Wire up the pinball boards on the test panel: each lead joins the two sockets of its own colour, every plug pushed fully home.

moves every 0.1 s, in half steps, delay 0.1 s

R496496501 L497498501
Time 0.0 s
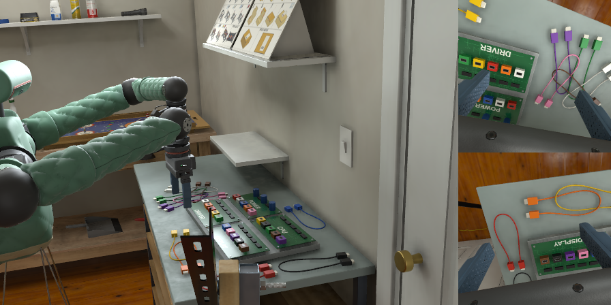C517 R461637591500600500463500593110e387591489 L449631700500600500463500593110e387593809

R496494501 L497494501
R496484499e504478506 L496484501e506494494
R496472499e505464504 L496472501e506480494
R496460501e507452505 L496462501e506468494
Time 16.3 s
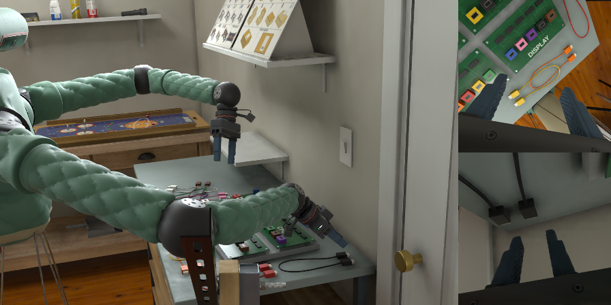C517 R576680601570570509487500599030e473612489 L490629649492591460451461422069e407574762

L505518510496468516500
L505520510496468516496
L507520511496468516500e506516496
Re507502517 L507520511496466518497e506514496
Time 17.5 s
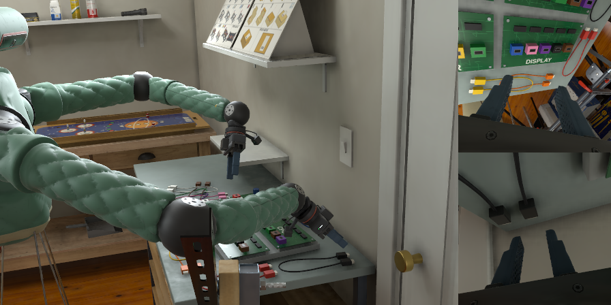C517 R576680601570570509487500599030e473611489 L496645655489583445536452420055e404581765

L505518508497470520500
L505518510497470520496
L505516510499472521500
L505516510497474520500
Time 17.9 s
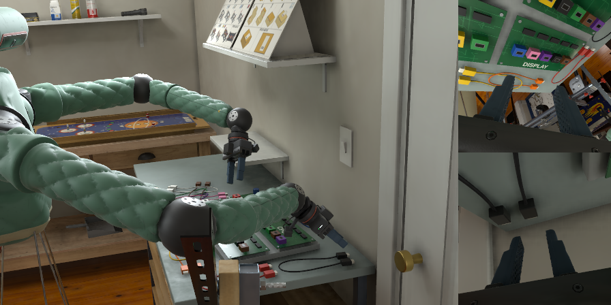C517 R576680601570570509487500599030e473611489 L498649657489580442558458430051e404583765

L504512508496480516500
L500508506499488508500e512508490
L497502501501494504500
hold
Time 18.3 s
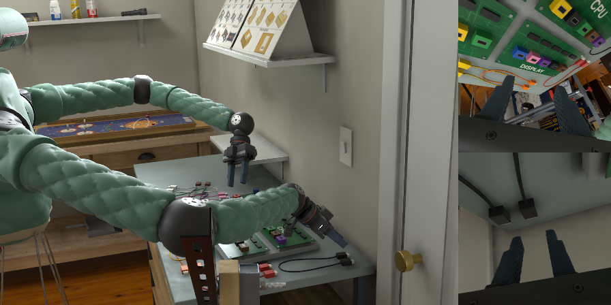C517 R576680601570570509487500599030e473611489 L499652658488579439570463439051e404584765

hold
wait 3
L497496503
L495494502
hold
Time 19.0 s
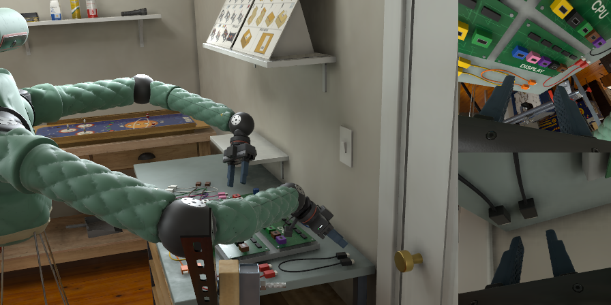C517 R576680601570570509487500599030e473611489 L499652658488579439571464439051e404583765

hold
hold
R496506501499500502500
R496518501
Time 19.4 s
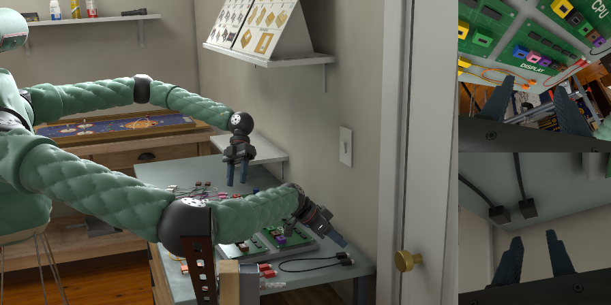C517 R576680601570570509487500599030e473611489 L499651658488579439571464439051e404583765

R496530501499502504500
R496534501
R497528503
R496518501
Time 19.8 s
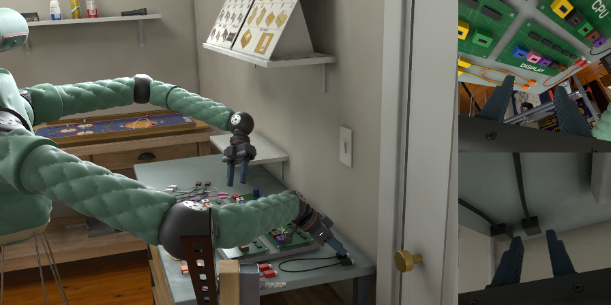C517 R575688601569572508488500599030e473615491 L499652658488579439571464439051e404583765

R496508501
R498502499500500500500
hold
hold
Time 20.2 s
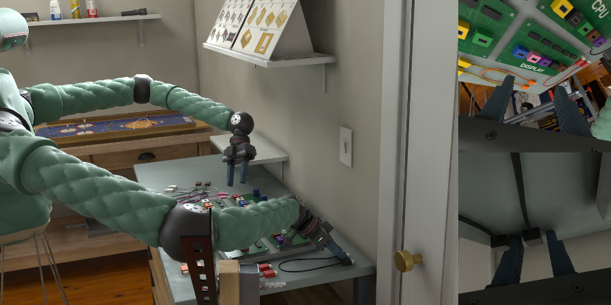C517 R575690601569572508488500599030e473615491 L499651658488579439571464439051e404583765

R497496501500500500470
hold
hold
hold
R497494501
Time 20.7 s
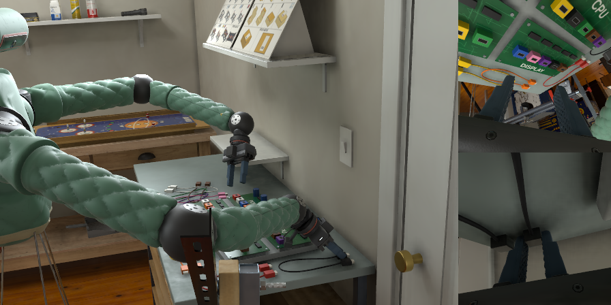C517 R575690601569572508488500599019e473615492 L499652658488579439571464439051e404583765

R498486499
R499474497504504501500
R498454493510510502500
R498438489515514501500
